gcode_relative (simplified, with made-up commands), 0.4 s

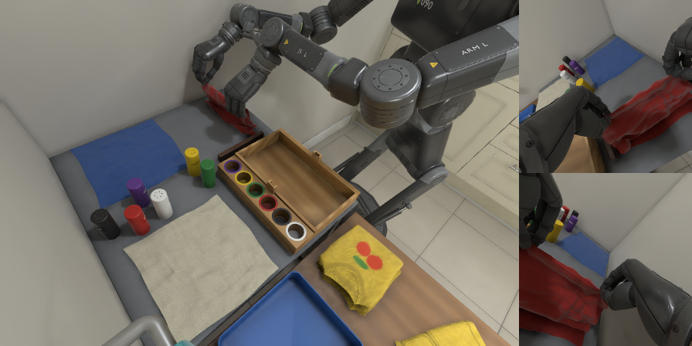R 572 -260 113, 28 12 -95, 88 37 31, 0, tips 13 46 122, 18 56 125, 4 52 124, -12 49 122, -28 51 109. L 507 -110 114, -3 -15 -99, -94 -32 8, 0, tips 15 -47 121, 19 -58 125, 3 -53 123, -13 -51 122, -27 -53 109. Base. Camera 675 500 608, -25 -57 -78, -95 30 8

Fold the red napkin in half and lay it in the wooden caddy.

T1 G91 G1 X-10.2 Y-2.9 Z36.6 A0.5 B-2.0 C-0.1 S0.0
T2 G91 G1 X-10.4 Y-1.9 Z35.4 A-0.3 B-1.7 C0.0 S0.0
